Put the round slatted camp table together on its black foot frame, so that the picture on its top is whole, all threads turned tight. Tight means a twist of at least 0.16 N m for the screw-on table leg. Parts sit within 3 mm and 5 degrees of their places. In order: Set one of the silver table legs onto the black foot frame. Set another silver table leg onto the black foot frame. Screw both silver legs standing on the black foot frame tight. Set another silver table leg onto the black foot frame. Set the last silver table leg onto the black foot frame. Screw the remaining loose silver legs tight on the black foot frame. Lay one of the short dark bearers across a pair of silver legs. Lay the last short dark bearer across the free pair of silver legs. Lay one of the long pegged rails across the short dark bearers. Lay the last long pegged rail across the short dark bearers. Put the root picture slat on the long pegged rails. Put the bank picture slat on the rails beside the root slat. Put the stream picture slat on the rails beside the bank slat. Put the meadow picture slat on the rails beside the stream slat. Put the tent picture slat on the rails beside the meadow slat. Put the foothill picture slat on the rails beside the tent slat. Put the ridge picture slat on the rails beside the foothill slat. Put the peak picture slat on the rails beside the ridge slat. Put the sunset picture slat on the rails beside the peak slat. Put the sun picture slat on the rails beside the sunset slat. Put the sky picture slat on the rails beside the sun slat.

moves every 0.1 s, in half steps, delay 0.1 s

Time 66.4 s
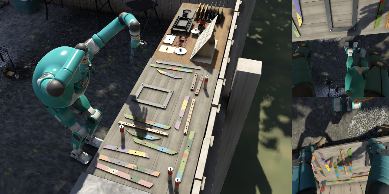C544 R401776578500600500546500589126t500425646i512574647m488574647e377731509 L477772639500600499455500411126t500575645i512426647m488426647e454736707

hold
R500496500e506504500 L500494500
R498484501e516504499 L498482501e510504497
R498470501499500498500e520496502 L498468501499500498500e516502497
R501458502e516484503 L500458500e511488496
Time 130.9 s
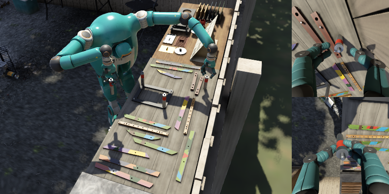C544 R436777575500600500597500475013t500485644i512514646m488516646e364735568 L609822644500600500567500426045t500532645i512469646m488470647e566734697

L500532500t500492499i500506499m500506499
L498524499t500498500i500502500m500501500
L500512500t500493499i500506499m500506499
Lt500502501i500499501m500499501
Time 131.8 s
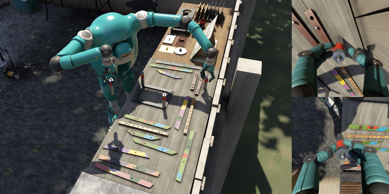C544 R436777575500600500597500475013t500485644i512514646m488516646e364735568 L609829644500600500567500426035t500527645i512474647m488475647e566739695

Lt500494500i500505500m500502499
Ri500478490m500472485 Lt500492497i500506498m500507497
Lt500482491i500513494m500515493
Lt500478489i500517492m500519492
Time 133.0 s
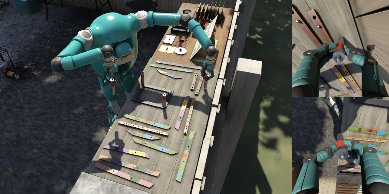C544 R438779577500600500599500484013t500485644i512514646m488516646e367737567 L608824644500600500568500427014t500516645i512485646m488484646e566735697

R523530530500424500500 L394472481500440500500t500474487i500521491m500523490
R525530531500420500500 L387488478502428501500t500472484i500523489m500525488
R525530531498418499500 L384496479502422501500t500471483i500524489m500526488
R523528530498420499500 L384496479500424500500
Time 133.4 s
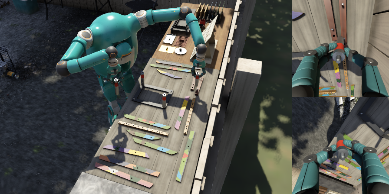C544 R443786584500600500592500539013t500485644i512514646m488516646e373742565 L586818639501600500592499462014t500516644i512485646m488484646e565723700

R523528530500420500500 L382496477500424500500e486466471
R525530531500420500500 L385496477500424500500e482468459
R525530531500420500500 L391498479500426500500e482476456
R525528531500420500500 L402502481499434502500e480480455
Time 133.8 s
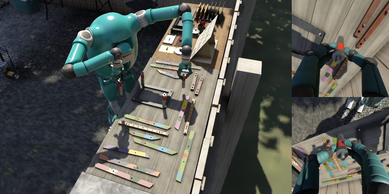C544 R449792590500600500553500585013t500485644i512514646m488516646e381748565 L561817634501600500598499518013t500515644i512485646m488484646e562716694

R523530530500420500500 L427514486501460503500
R523530530500418500500 L455520491501484503500
R525530531500420500500 L481516496
R525528531498420499500
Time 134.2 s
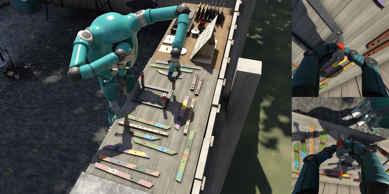C544 R454799597500600500494500600013t500485644i512514646m488516646e389753565 L544820631500600500588500548013t500515644i512485646m488484646e558714686

R523528530498420499500
R523528533500418500500
R525528531500420500500
R523530530500420500500
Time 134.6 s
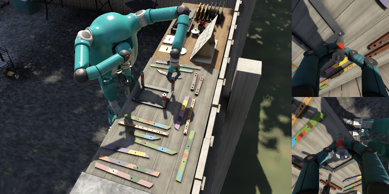C544 R459806604500600500437500578013t500485644i512514646m488516646e397757566 L544821630500600500588500548013t500515644i512485646m488484646e558714685

R523530530500418500500
R523528530500420500500
R523530530500426500500
R522532527500436500500
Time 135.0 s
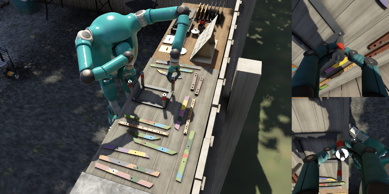C544 R465813611500600500404500527013t500485644i512514646m488516646e405760568 L544821630500600500588500548013t500515644i512485646m488484646e558714685

R517536524501460498500
R513536516
R506524509
hold
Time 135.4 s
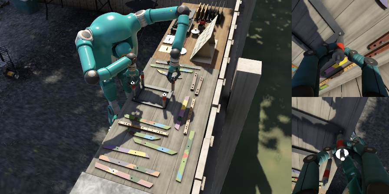C544 R469820616500600500400500496013t500485644i512514646m488516646e410764570 L544821630500600500588500548013t500515644i512485646m488484646e558714685

hold
hold
hold
R500500500499500502500 L499500502
R501502496 L497502505
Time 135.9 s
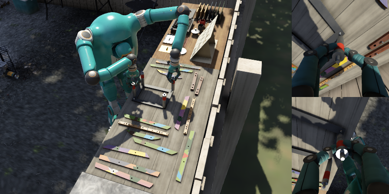C544 R469822616500600500400500496013t500485644i512514646m488516646e411765571 L544821630500600500588500548013t500515644i512485646m488484646e558714685

R500502493501500503500 L497502508497500501500
R500502490501500503500 L496502509
R500502490498500503500 L496502509497500501500
R500504490 L496502509496500502500
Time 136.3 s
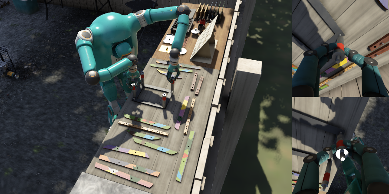C544 R469822615498600500400498496013t500485644i512514646m488516646e411764571 L543821632499600499588501548013t500515644i512485646m488484646e559714687

R498504492501500503500 L496502509
R497506493501500503500 L496502509499500502500
R499508494 L497502508499500502500
R499508497 L498506506t500472484i500524488m500527487
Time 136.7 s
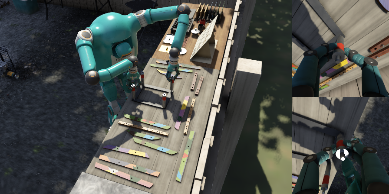C544 R469824613496600499400496496013t500485644i512514646m488516646e411764570 L542822634498600497588503548013t500515644i512485646m488484646e559714689

R500508500 L498508506499500502500
R500510500 L498508503
R500510500 L500508500
R500510500 L500508500
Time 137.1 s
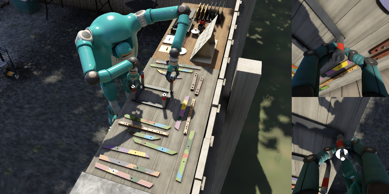C544 R469826613496600499400496496013t500485644i512514646m488516646e410765571 L542824635497600496588504548013t500515644i512485646m488484646e560715689

R500508500 L500510500
R500506500 L500510500
L500508500e503512499
R500498500 L500496500e501498503
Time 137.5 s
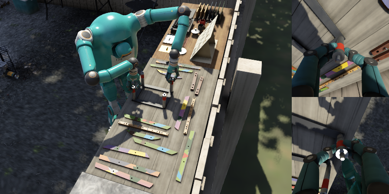C544 R469827613496600499400496496013t500485644i512514646m488516646e410766571 L542826635497600496588504548013t500515644i512485646m488484646e560717688

hold
R500500500 L500494500
hold
hold
hold
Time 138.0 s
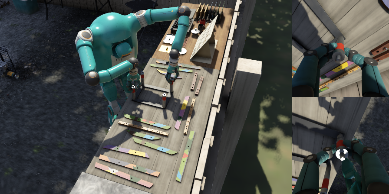C544 R469827613496600499400496496013t500485644i512514646m488516646e410766571 L542826635497600496588504548013t500515644i512485646m488484646e560717688

R500500500498546499500 L498496499498546499500
R500500500497590498500 L498500499498592496500
R498500499496606499500 L501502498498606496500e502504501
R500500500497608501500 L501500498498606496500
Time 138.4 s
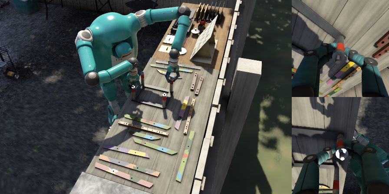C544 R469827612497600499404497529013t500485644i512514646m488516646e409768571 L541825635498600496599503515013t500515644i512485646m488484646e561717689

R500500500497608498500 L499500497498608496500
R500500500497606498500 L498500499497608498500e502504501
R500500500496606499500e498512503 L498498499495608497500
R500500500496608499500 L498498499496610495500
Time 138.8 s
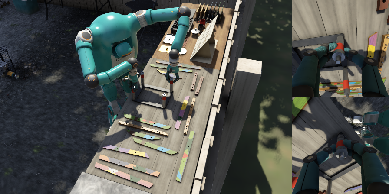C544 R468827612497600499456499590013t500485645i512514646m488516645e408774573 L541826634497600497579500439013t500515644i512485646m488484646e561718689

R501500498496608499500e500500500 L499498497496608495500
R500500500497610498500e499496497 L499500497498608496500
R500500500496608499500e499502502 L498500499497608498500
R501500498496608499500e500498500 L498500499495610497500
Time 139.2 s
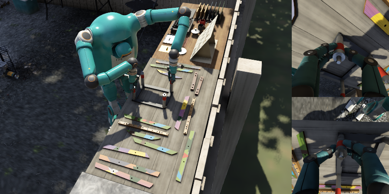C544 R468827612497600499535502594013t500484645i512513646m488515645e408775574 L541825634498600497509497400013t500515644i512485646m488484646e561719690

R501500498496608499500e501498498 L498498499495610497500
R501500498496608499500e502494497 L497500501497608498500
R501500498496608499500 L497500501497606498500
R501500498496608499500e500496500 L498498499495608497500e501502503
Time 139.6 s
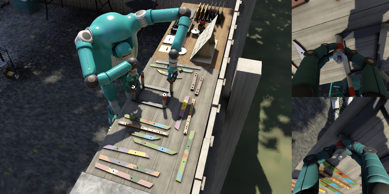C544 R468827613496600500593504538013t500484645i512513646m488515645e408775574 L541826634498600497432496426013t500515644i512485646m488484646e562720690

R501500498496608499500t500529484i500480491e501498498 L497500501495610497500
R501500498496608499500e501498498 L499500502497608498500
R500500500496608499500e502500501 L499500502497608498500
R500500500496608499500e503494499 L500498500497608498500
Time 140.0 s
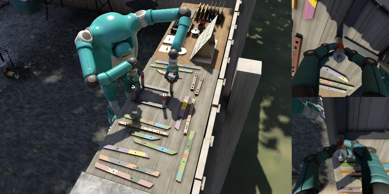C544 R468827613497600500591503458013t500484645i512513646m488515645e408775574 L541826635498600496400498500013t500515644i512485646m488485646e562721691

R500500500496608499500e503496499 L501500503498608496500
R500500500496608499500e502504501 L501500503498608496500
R500500500496608499500e503500499 L501500503497608498500
R500500500497608501500 L502500501497608498500
